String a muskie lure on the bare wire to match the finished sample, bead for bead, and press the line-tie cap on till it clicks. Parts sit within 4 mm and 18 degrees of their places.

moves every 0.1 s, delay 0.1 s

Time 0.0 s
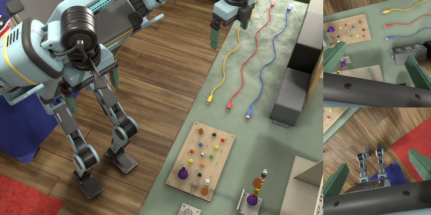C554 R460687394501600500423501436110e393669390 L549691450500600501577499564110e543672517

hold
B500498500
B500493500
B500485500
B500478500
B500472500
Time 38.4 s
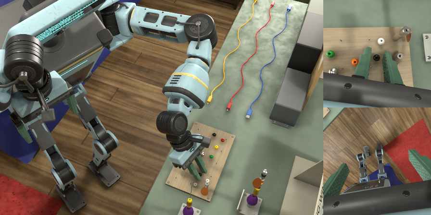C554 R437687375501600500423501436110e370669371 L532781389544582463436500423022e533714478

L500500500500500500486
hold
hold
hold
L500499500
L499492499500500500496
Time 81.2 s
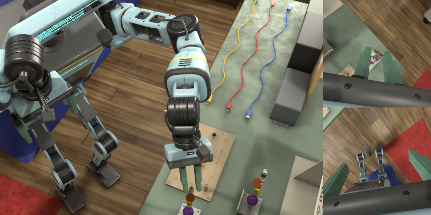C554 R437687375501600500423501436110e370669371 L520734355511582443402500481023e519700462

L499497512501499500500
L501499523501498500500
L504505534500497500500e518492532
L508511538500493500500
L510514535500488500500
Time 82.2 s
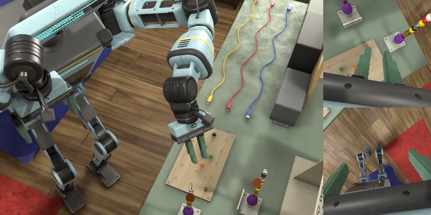C554 R437687375501600500423501436110e370669371 L529746385528582449412500452023e532698486

L516525538501486500500e509506527
L516525538500486500500e507506524
L516524538500487500500e507509525
L516525539501486500500e507511525
L515525538501486500500e505510522
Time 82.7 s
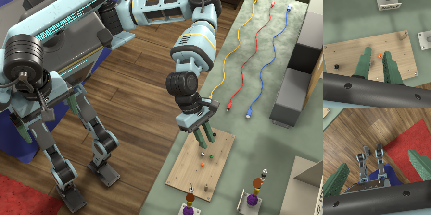C554 R437687375501600500423501436110e370669371 L538760406539582458427500432023e537702500

L514524535500486500500
L513521529500485500500
L511519525501486500500
L510518522501491500500
L510518518500495500500
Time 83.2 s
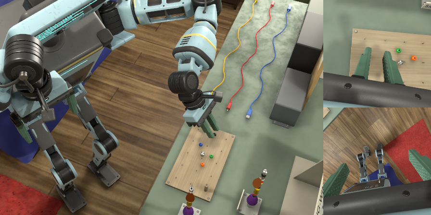C554 R437687375501600500423501436110e370669371 L544770421548582469445500416023e540708510

L509517511
L506512505500499500500
L502506502
hold
hold
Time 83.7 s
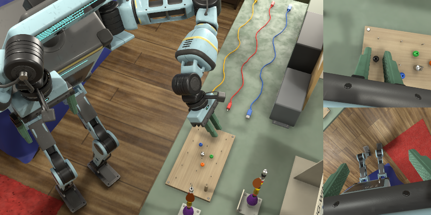C554 R437687375501600500423501436110e370669371 L548778427550582471450500414023e540712514

hold
L500504500e500499499
L499508500e500500497
L499510500
L499508500
L500504500
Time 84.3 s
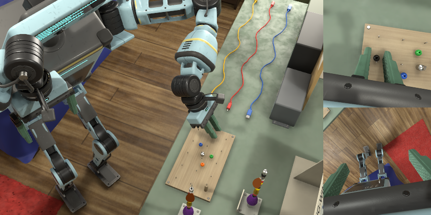C554 R437687375501600500423501436110e370669371 L548780427550582471450500414023e541712513

hold
hold
L500500500500500500486
hold
hold
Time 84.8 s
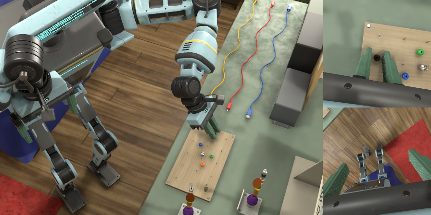C554 R437687375501600500423501436110e370669371 L548781427550582471450500414013e541713513

hold
L500499500
L499492499500500500496
L498483495
L493473484
L487467472500501500500e495480474
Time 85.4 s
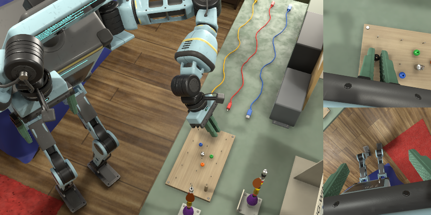C554 R437687375500600500423501436110e370669371 L547778426550582471450500414011e540712513

L483466465501503500500e493477468
L482467462501504500500e492481467
L481467460500504500500e490482466
L481470461499503501500e488484466
L481469460499503500500e486484466
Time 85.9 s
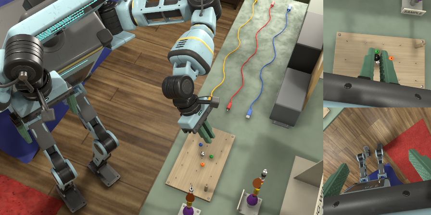C554 R437687375501600500423501436110e370669371 L540762410549582470446501416011e536701496

L481469461500503500500e484485466
L481469460500503500500e482486466
L481469460499503500500
L481469460499503499500
L482469461500503499500
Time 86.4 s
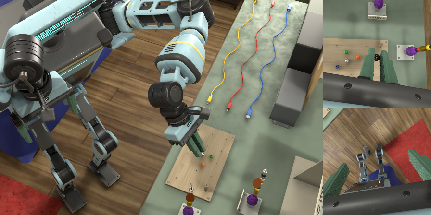C554 R437687375500600500423501436110e370669371 L528743387546582466441500419011e527694478

L483471462500504500500
L486474465499504500500
L490478468
L494482471
L499487475500501500500
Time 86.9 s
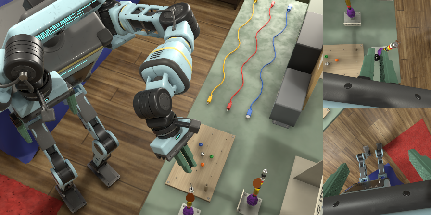C554 R437687375500600500423501436110e370669371 L520730369544582464437500423011e514690461

L502492480
L502496489
hold
hold
hold
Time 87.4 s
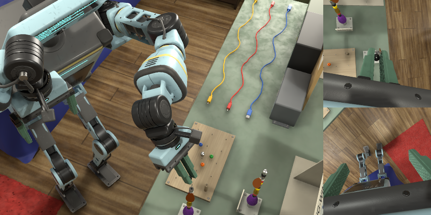C554 R437687375500600500423501436110e370669371 L519724358544582464436500423011e506691454

L503501496
L506503492
L505505492
L502505495
L501507499
